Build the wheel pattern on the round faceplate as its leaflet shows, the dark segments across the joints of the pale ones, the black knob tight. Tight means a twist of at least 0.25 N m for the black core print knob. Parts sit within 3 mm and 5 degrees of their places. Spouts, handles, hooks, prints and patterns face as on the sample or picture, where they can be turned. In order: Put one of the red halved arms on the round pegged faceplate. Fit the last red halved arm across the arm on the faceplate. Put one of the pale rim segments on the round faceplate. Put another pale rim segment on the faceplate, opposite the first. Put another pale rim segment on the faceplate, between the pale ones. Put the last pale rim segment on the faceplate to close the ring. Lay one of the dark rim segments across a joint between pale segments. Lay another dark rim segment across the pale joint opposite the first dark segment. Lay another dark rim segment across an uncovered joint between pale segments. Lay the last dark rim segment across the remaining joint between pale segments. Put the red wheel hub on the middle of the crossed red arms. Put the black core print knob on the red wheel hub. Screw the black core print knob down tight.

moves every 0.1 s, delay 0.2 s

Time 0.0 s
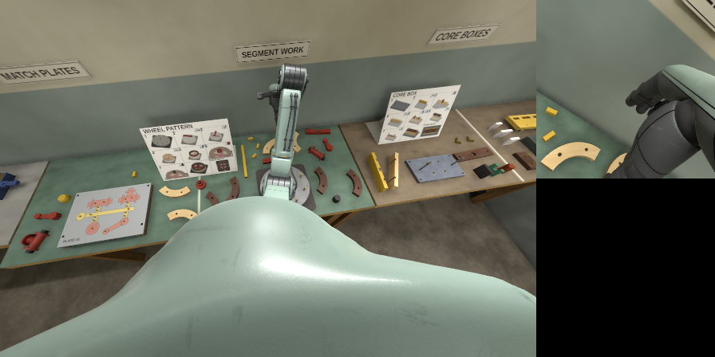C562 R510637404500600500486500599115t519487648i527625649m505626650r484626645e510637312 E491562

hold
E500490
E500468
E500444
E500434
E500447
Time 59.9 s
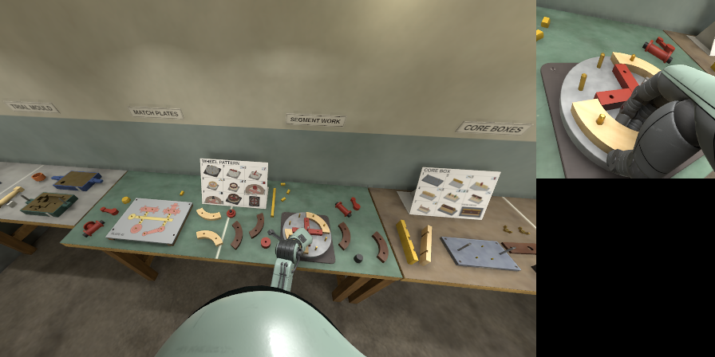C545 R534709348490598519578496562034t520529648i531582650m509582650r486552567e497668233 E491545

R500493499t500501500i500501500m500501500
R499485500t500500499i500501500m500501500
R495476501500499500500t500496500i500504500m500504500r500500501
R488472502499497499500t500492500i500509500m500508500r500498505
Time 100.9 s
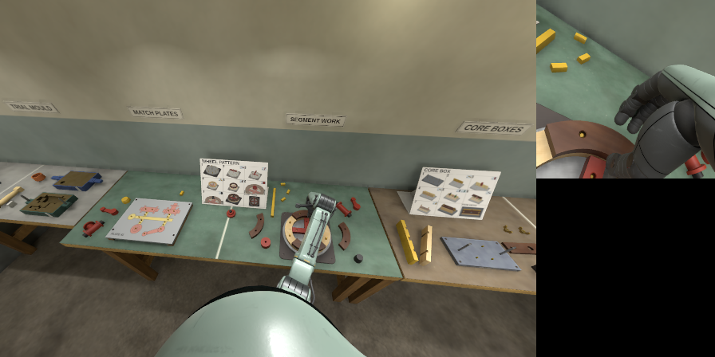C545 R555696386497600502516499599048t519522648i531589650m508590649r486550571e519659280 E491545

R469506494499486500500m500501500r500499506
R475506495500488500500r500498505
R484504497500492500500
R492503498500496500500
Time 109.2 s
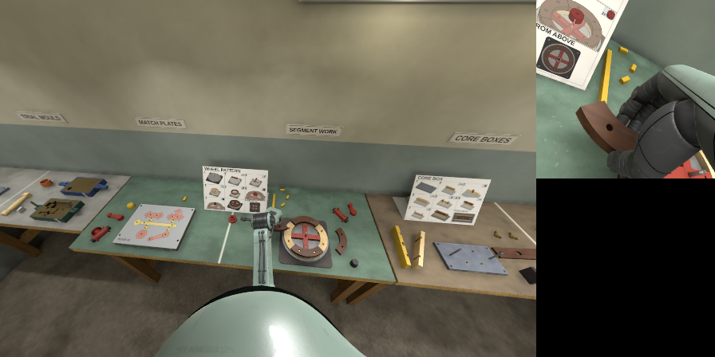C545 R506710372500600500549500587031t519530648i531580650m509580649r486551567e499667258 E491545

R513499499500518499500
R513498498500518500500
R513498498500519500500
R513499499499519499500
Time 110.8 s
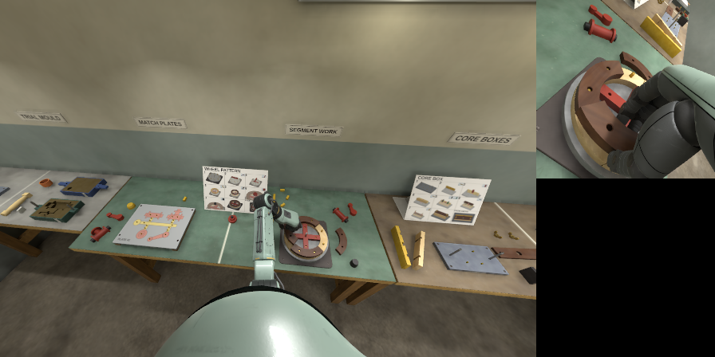C545 R529711369500600500599500489031t519530648i531580650m509580649r486551567e499659283 E491545

R500503499500505499500
hold
hold
hold
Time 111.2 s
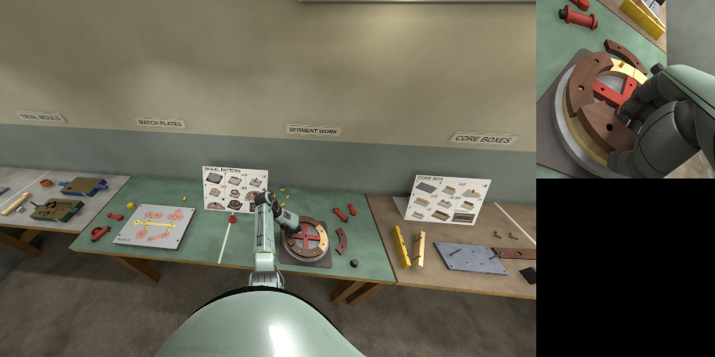C545 R529713369501600499597499477031t519530648i531580650m509580649r486551567e499658286 E491545

R499502501499501500500
R498503502498502500500
R498504502
R500506500
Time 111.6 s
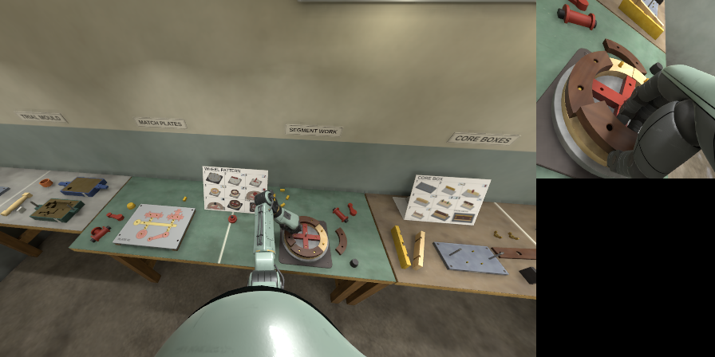C545 R529714369501600498597499475031t519530648i531580650m509580649r486551567e499657288 E491545

R501506500
R501505500
R501506500
R501509500499500500500
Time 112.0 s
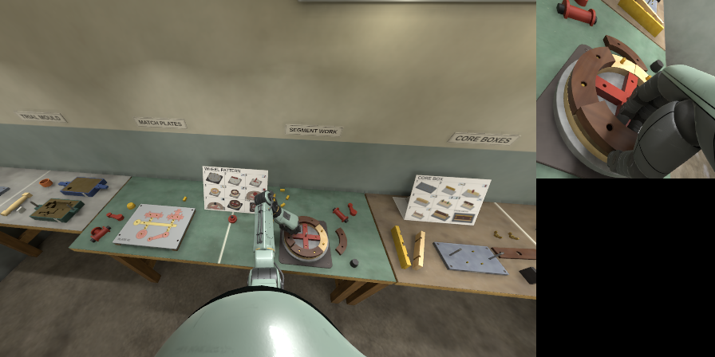C545 R529716369501600497597499475031t519530648i531580650m509580649r486551567e499657288 E491545

R500513500
R499517500
R499511500
hold
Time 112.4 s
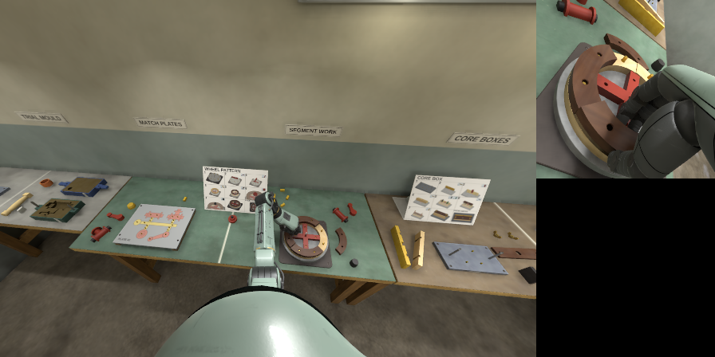C545 R529720370501600497597498475031t519530648i531580650m509580649r486551567e499656289 E491545

hold
R500505500t502521494i499489497m499489496
R500503501t499500500i500499500m500499500
R500502501t500499500i500501500m500501500
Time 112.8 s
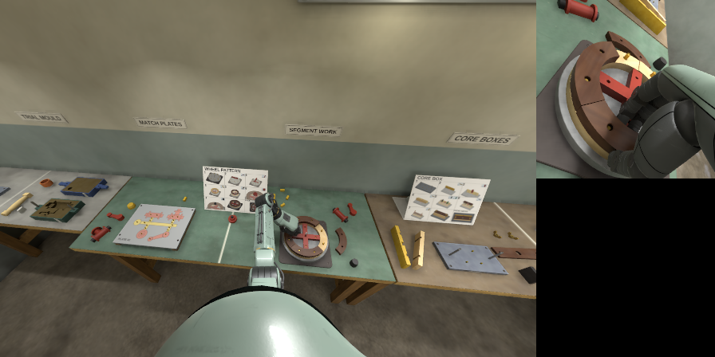C545 R529720370501600497597498475031t519530648i531580650m509580649r486551567e499657289 E491545

R500499501i500501500
R499493500i500501500m500501500
R500486500t501500500i500501500m500501500
R505478499t500496500i500504500m500504500r500500501
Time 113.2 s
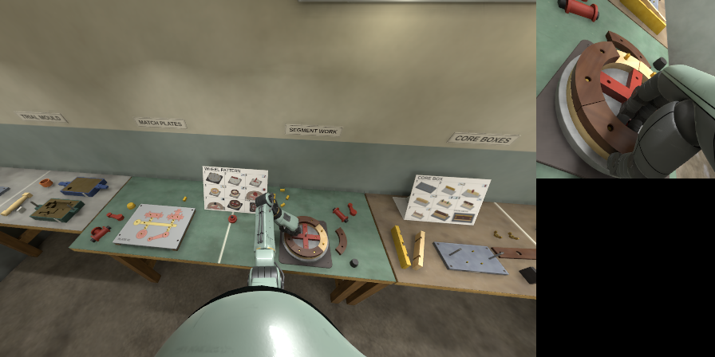C545 R529720369501600497597498475036t518527648i531582650m509582650r486551567e499657289 E491545

R513474498500501500500t501493500i500509500m500508500r500498506
R529481496501502500500t500491500i500511500m500511500r500497508
R543490494r500497508
R549496493500502501500t500496501m499504500r500500506
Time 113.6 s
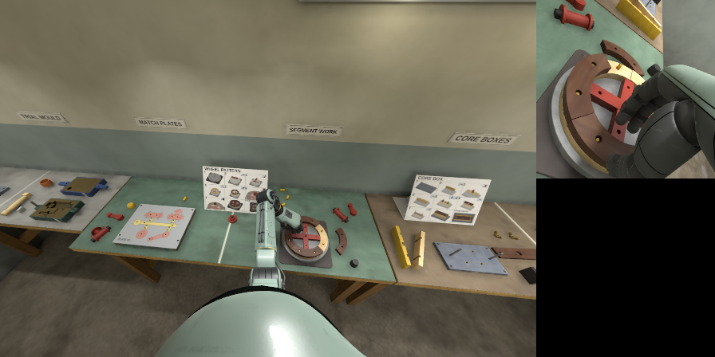C545 R534710369501600497597499474046t519523648i531588650m509588650r486550571e502657288 E491545

R550498493500503500500r500501504
R549498493r500501503
R549498493501502499500
R549498494501502500500
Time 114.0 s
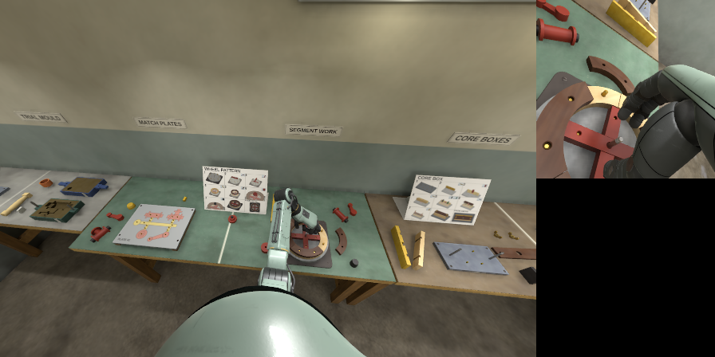C545 R555708366500600498596500471057t519518649i531594650m508594650r486549578e509657287 E491545

R549498494501502500500
R549498493501502499500
R549499493500502499500
R549499493500502499500
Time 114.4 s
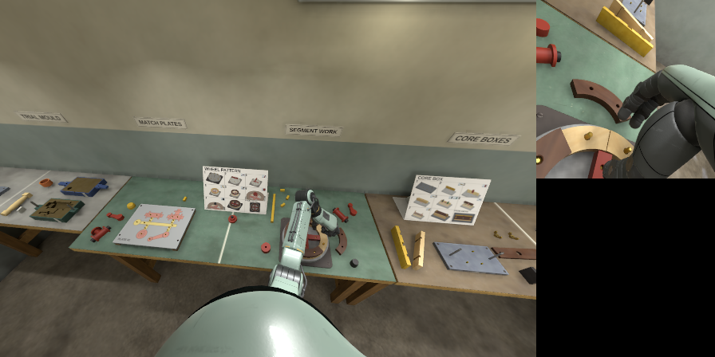C545 R577707363499600499595501468057t519518649i531594650m508594650r486549579e518655288 E491545

R547503493501502499500
R538519495501502499500
R526533497501502499500
R513533498501502499500
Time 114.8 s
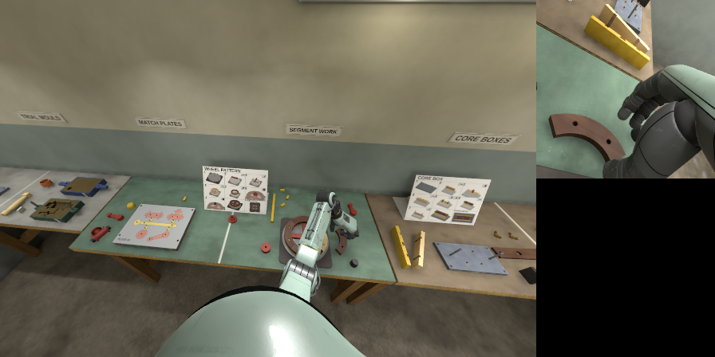C545 R598709360499600499594501465057t519518649i531594650m508594650r486549579e528650291 E491545

R503524500
R499513500
R499504500
hold
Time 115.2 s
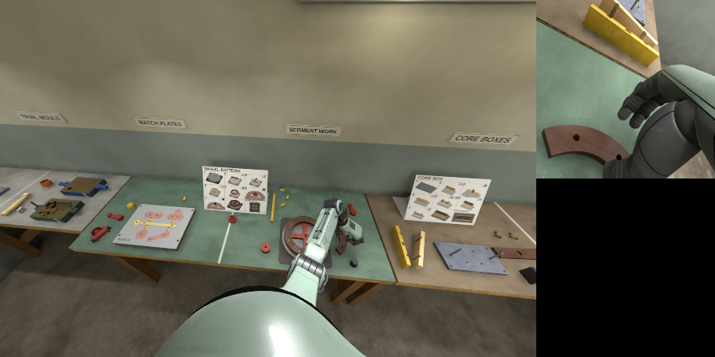C545 R604721359499600500593501463057t519518649i531594650m508594650r486549579e530648293 E491545

hold
R501509500500501500500t500504500i500496500m500496500
R501519499500502500500t500506500i500495500m500495500
R502522498i500495500m500495500
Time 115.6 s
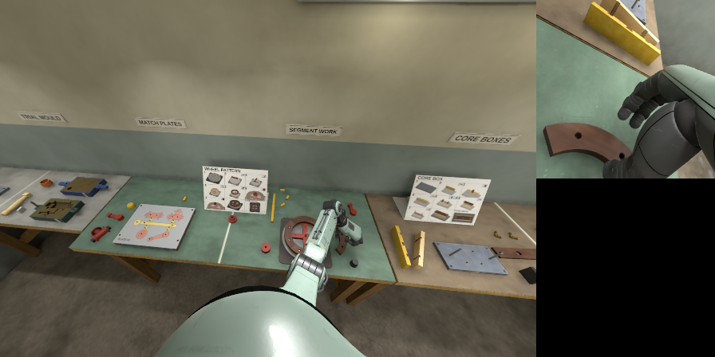C545 R604722359500600500593500463057t519518649i531594650m508594650r486549579e531648294 E491545

R502520499t500505500i500495500m500495500
R501515499t500505500i500495500m500495500
R500510500500500500500t500505500i500495500m500495500
R500506500t500505500i500494500m500495500
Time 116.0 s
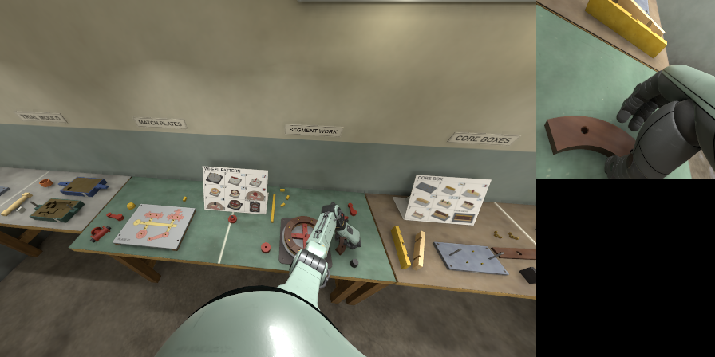C545 R604731358500600500592500462044t519524649i531588650m508587650r486549579e533645297 E491545

R500502500t500505500i500494500m500495500
Rt500505500i500494500m500495500
Rt500502500i500499500m500499500
R500501500t501517496i499493498m500494498r500500499
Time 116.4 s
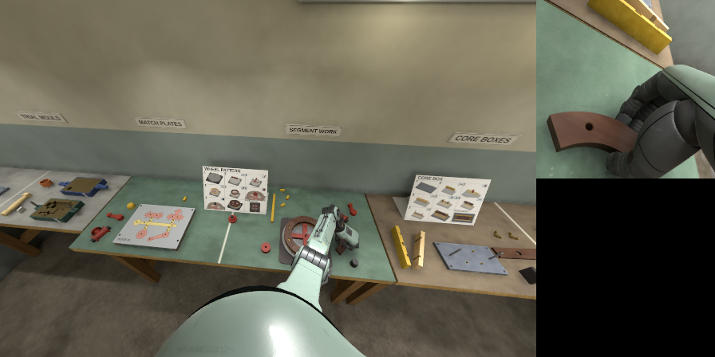C545 R605733358500600500592500462034t519528649i531581650m508581650r486549579e534644298 E491545

Rt503533489i498485495m500487494r500500496
Rt505544482i497479493m499481491
R500496500t505542483r500500496
R500490499t505542483i497478493m499479492r500500497
R500481500500499500500r500500497
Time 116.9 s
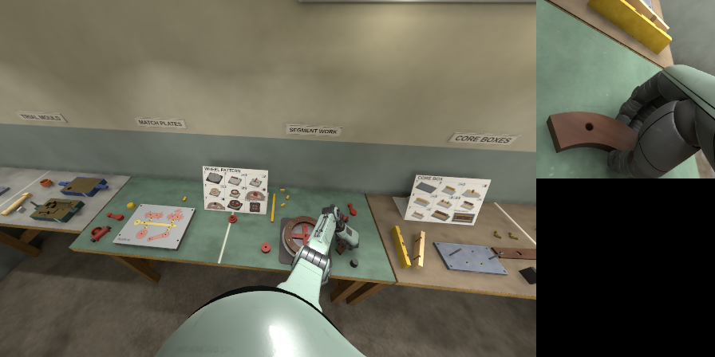C545 R605733358500600500592500462030t519532649i530581650m508581649r486549576e534644297 E491545

R498473500500498500500r500501497
R494467500500497500500
R489465499500496500500i498477492m499479491r500501497
R479469499500496500500
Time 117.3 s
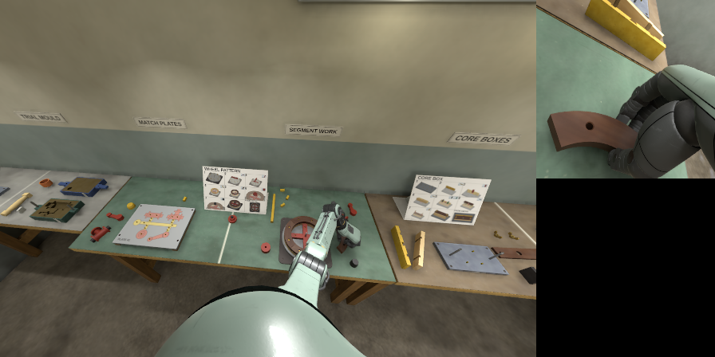C545 R604724358500600500593500464030t519532649i530581650m508581650r486549572e530649292 E491545

R463478500500496500500r500501497
R452485500499495500500
R448488500499494500500
R456495500500495501500r500501499
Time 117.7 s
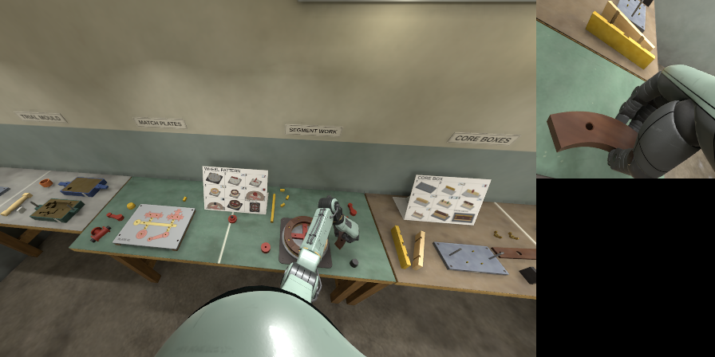C545 R589711358500600500596500471030t519532649i531581650m508581650r486551569e521656285 E491545

R474508499500497501500
R489514500499498501500
R497509501
R499502501
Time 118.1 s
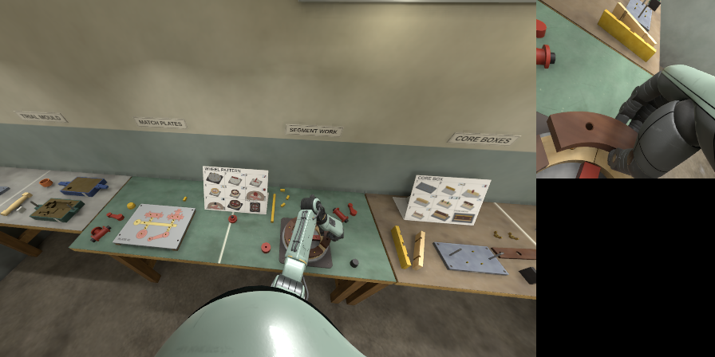C545 R577712358500600500597500476030t519532649i531581650m508581650r486552568e515659281 E491545

hold
hold
hold
R502502500501500499500
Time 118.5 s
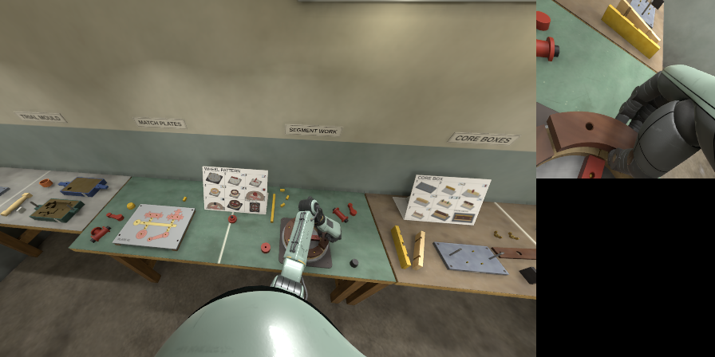C545 R576713358499600500597500476030t519532649i531581650m508581650r486552568e515659281 E491545

R502504500501499498500
R501505500
R500505500
R499505500
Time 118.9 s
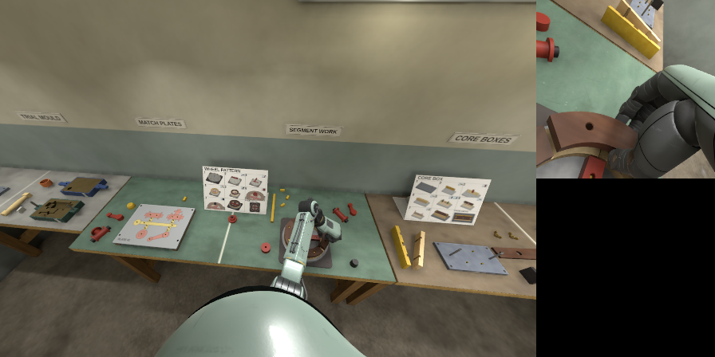C545 R576714358501600500597499477030t519532649i531581650m508581650r486552568e514659280 E491545

R499506500501500500500
R499507500
R499508500501500500500
R499513499
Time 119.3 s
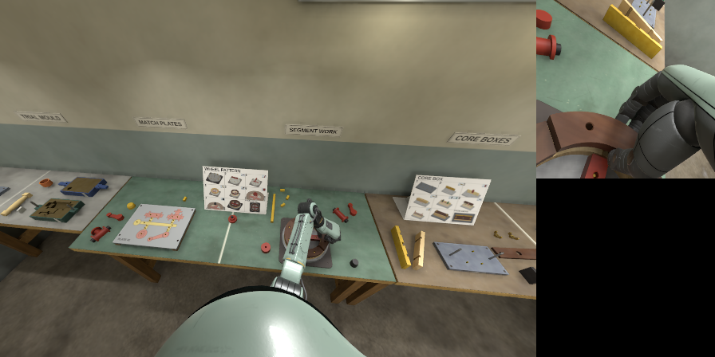C545 R576717358501600501597499477030t519532649i531580650m508581650r486552568e514660280 E491545

R500517500
R500515500
hold
hold
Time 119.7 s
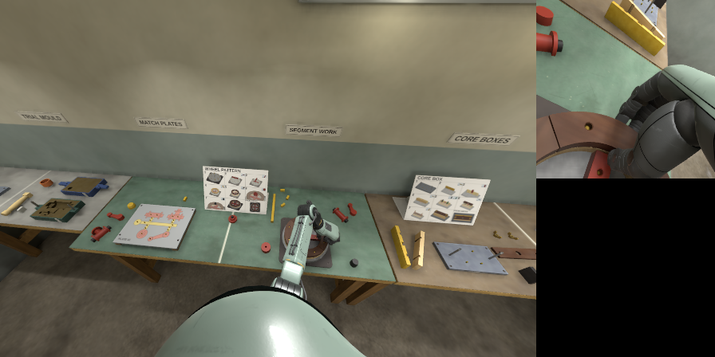C545 R576720359501600502597499477030t519532648i531580650m508581649r486552568e514660280 E491545

R500505500t502522494i499489497m500489497
R500503500t499500500i500499500m500499500
R500502500t500499500i500501500m500501500
R500499500
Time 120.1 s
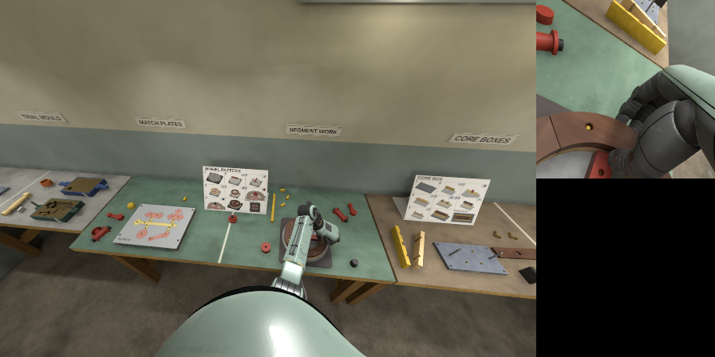C545 R576720359501600502597500477031t519531649i531581650m508581650r486552568e514660280 E491545

R500493500t500500499i500501500m500501500
R499486500i500501500m500501500
R495478499500496500500t500496500i500505500m500505500r500500501
R488475498500492500500t500492500i500508500m500509500r500498505
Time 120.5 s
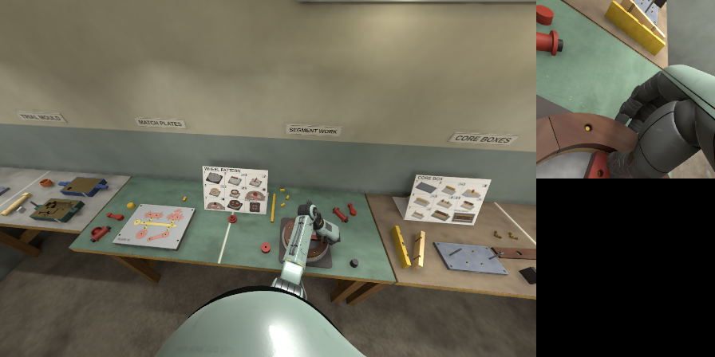C545 R576718358501600502597499477035t519528648i531582650m508583650r486552568e514660279 E491545

R474481497499487500500t500490501i500510500m500511500r500499506
R461489496499483500500t501490500i500511500m500511500r500499506
R455496496500482500500t501490500i500511500m500510500r500499506
R454498496500482500500i500507500r500499505
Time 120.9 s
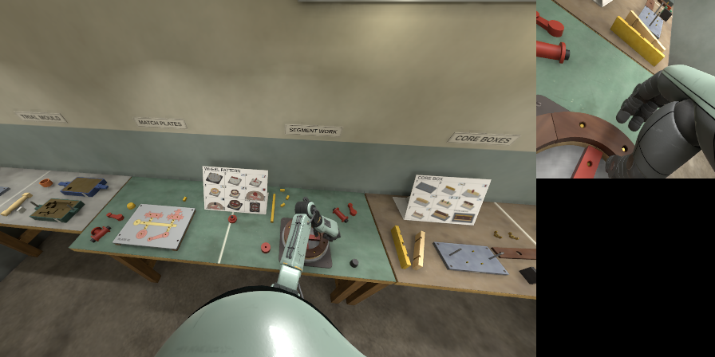C545 R565708357501600501600499496055t519520649i531593650m508594650r486550574e509663271 E491545

R455499496500482501500m500503500r500499504
R455500495499482501500
R455499496499482501500
R455499496500482501500
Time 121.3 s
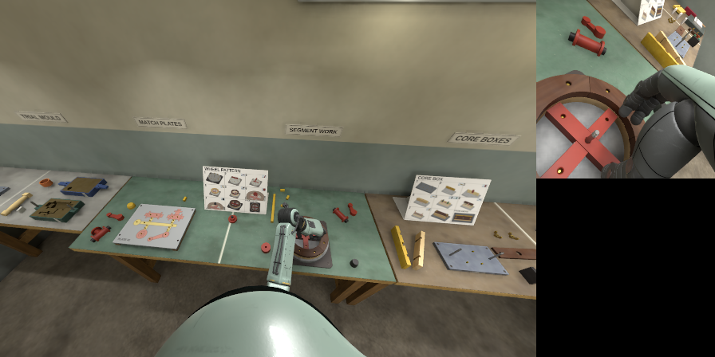C545 R545708355501600501597499524068t520513648i531600650m508600650r486549579e502667260 E491545

R455499496500482501500
R455499496500483501500r500500501
R454499496500482501500
R455500495499482501500
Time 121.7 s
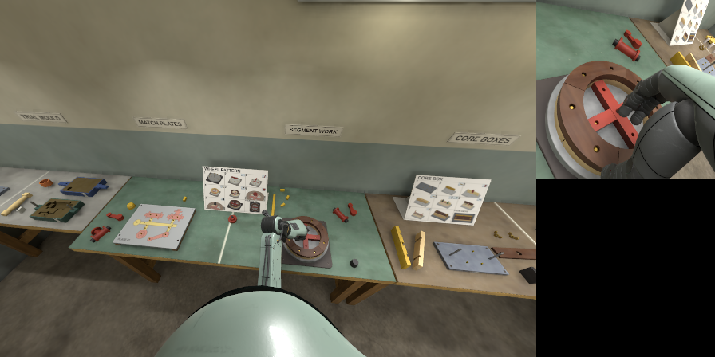C545 R525707354501600501587499549068t520513648i531600650m508600650r486549579e500668250 E491545

R455502496499482501500
R457507496500482501500
R466519497500482501500
R477532498500483501500
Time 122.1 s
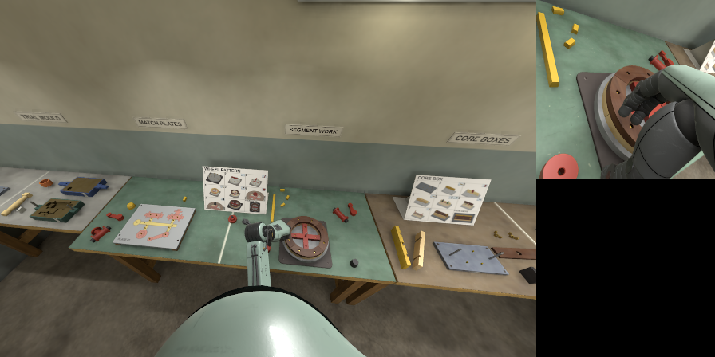C545 R507707352501600501573499569069t520512648i531600650m508600650r486549580e499668243 E491545

R488532499500486502500
R496524500500491502500
R500512500500496501500
hold
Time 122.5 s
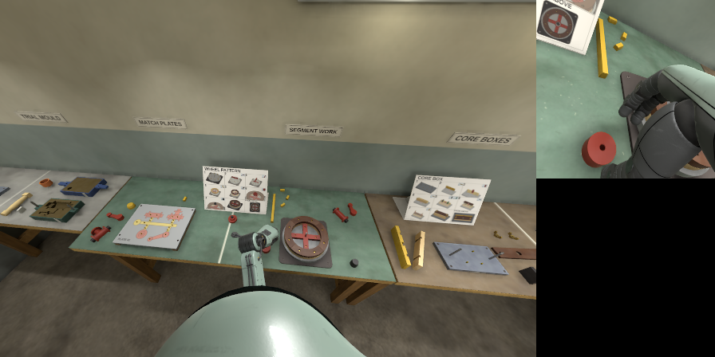C545 R498719351500600500555500584069t520512648i531600650m508600650r486549580e500668238 E491545

R500501500
R500501500500500500500
R500502500t500502500i500499500m500498500
R501509501500498500500t500506500i500496500m500495500
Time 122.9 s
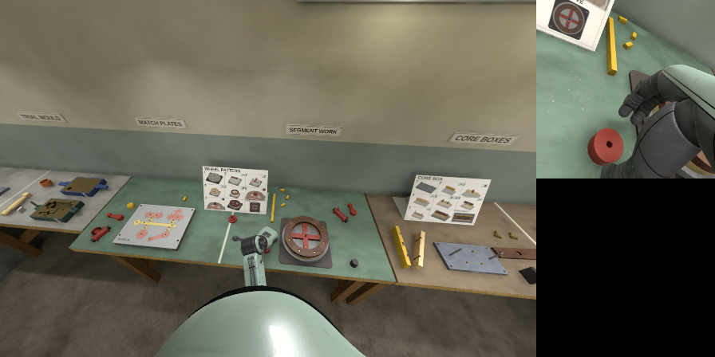C545 R498721351499600500553500585069t520512648i531600650m508600650r486549580e500668238 E491545

R501518502500497500500m500495500
R500522502500498499500t500505500i500495500m500495500
R500520503t500504500i500495500m500495500
R501515502t500504500i500495500m500495500
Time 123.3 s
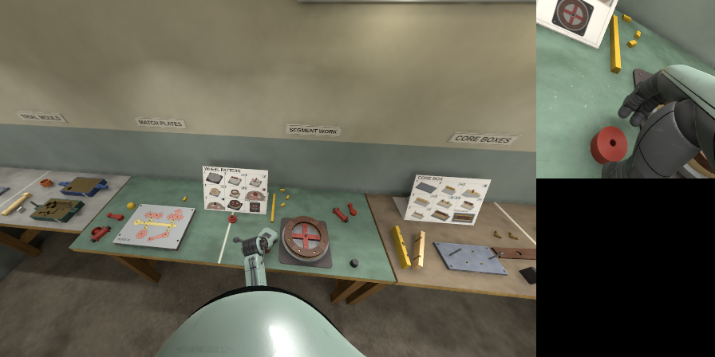C545 R499727351500600500550500586060t520517648i531596650m508596650r486549580e500668238 E491545

R501510501i500495500m500495500
R500506500t500503500i500494500m500495500
R500503500t500503500i500494500m500495500
Rt500504500i500494500m500495500
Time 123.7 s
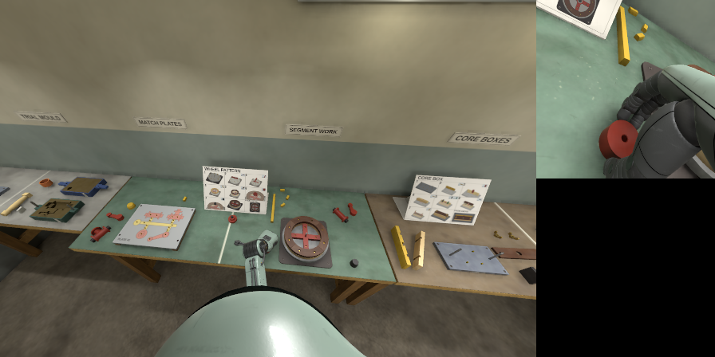C545 R499733352501600500550500586050t520521648i531591650m508590650r486549580e500668239 E491545

Rt499499500i500494500m500498500
Rt500508499i499496499m500497499r500500499
Rt502525495i498489497m500490496r500500497
R500499500t504540488i498483494m500483493r500500496
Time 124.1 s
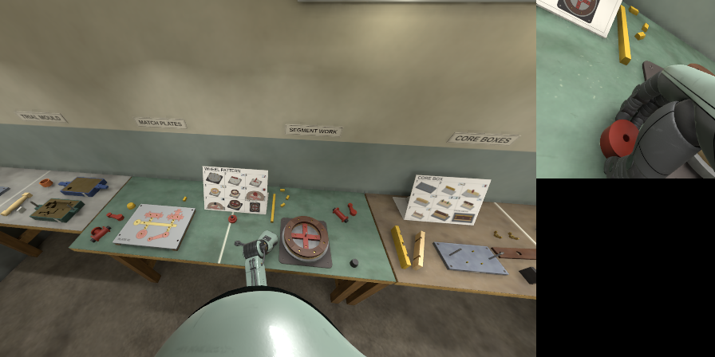C545 R499733352501600500550500586045t519521649i531585651m508586650r486549580e500668239 E491545

R500496500t505542486i498480494m499481493
R500491500t505543486i498478494m499479493r500500497
R500483500r500500497
R501475500500499500500r500500497
